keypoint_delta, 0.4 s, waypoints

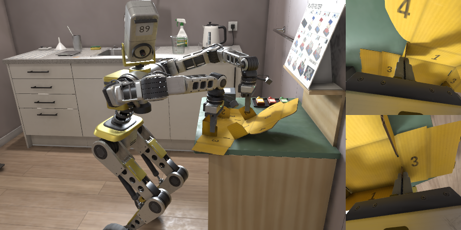R 149 511 1113, -6 100 3, -42 0 -91, 2. L 328 481 1263, 1 100 0, -42 0 -91, 2. Base. Camera 1348, -1 37 93, 100 4 0

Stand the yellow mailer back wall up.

R511503486500500496503500505 L460514510575486471573486462 B500500500
